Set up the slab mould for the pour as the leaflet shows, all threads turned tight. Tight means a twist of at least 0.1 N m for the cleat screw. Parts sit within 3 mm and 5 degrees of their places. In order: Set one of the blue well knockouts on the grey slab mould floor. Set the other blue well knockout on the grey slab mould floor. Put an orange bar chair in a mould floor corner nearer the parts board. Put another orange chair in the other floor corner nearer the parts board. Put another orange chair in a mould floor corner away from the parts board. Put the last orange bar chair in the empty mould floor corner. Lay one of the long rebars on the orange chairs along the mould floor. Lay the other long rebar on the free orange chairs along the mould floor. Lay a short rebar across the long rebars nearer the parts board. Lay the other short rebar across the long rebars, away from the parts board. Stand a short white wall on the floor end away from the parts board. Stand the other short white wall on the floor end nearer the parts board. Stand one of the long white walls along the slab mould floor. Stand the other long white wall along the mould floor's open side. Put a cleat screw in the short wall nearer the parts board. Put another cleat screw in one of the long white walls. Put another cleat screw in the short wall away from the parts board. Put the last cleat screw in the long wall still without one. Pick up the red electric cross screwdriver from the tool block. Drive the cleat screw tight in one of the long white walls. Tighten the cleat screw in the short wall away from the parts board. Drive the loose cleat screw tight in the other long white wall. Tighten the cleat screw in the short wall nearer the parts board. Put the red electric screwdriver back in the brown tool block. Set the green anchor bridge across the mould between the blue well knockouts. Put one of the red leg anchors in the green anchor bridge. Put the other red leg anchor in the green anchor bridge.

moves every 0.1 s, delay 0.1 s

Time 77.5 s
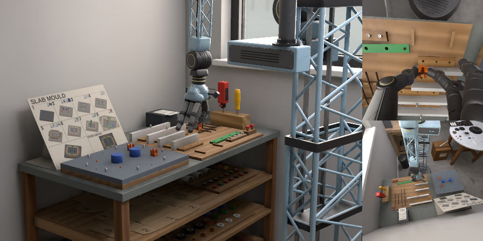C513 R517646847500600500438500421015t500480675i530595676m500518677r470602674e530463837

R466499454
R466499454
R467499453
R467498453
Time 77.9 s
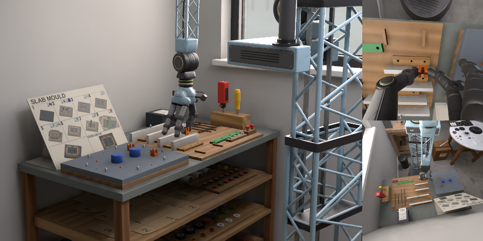C513 R503646828500600500438500421015t500480675i530595676m500518677r470602674e516462822

R467498453
R467499453499500501500
R467500453
R467499454e477501451
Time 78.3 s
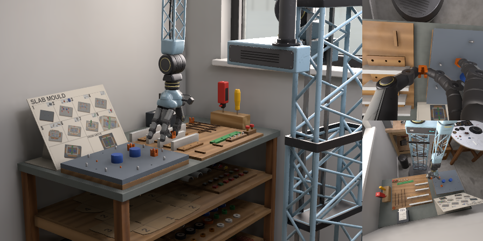C513 R489645809499600499438499421015t500480675i530595676m500518677r470602674e505462805

R467499454e477501446
R464498450e479501443
R464498448e482502443
R467499453e486503449
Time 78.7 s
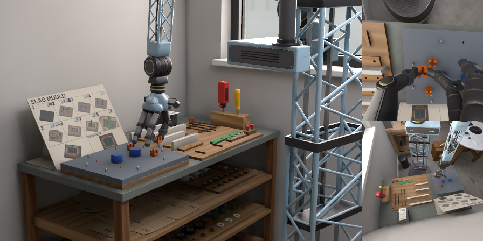C513 R475645790499600499438499421015t500480675i530595676m500518677r470602674e496462785

R468499455e488504449
R467498454e490505449
R467499453e493506449
R467500454
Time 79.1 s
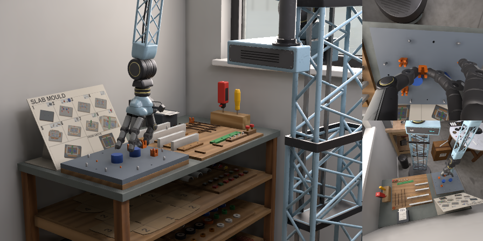C513 R460644769499600499438499421015t500480675i530595676m500518677r470602674e490464758

R469503456
R472508461
R476515466
R482520475
